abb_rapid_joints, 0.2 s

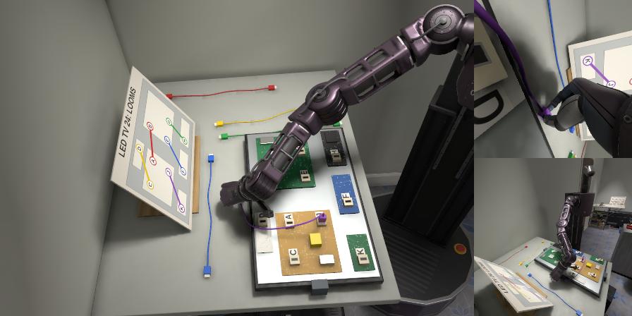R joints 52 39 -63 36 31 -71 43, 493 -495 16, -52 -23 -82, 65 -73 -21, 2, tips 11 26 104, 14 44 105, 5 36 57, -8 33 52, -17 33 47. Torso joints 752. Base. Camera 1019 -71 1040, -50 -38 -78, -55 83 -6
MoveAbsJ [52.4,39.4,-63.4,36.4,30.6,-70.7,42.7], vmax, fine, tool0;
g_MoveTo 2.2;
Set_thumb [10.7,25.6,104.1];
Set_index [14.0,44.4,105.0];
Set_middle [5.2,36.4,57.4];
Set_ring [-8.2,33.2,51.8];
Set_little [-17.4,32.9,46.8];
Set_torso [751.7];
Set_base [0.0,0.0,0.0];

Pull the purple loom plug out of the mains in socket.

MoveAbsJ [52.3,39.3,-63.4,36.3,30.6,-70.5,42.7], vmax, fine, tool0;
g_MoveTo 0.0;
Set_thumb [12.7,33.1,102.1];
Set_index [15.4,36.9,102.5];
Set_middle [5.2,36.4,57.0];
Set_ring [-8.3,33.3,51.5];
Set_little [-17.0,32.9,46.6];
Set_base [0.1,0.2,0.0];
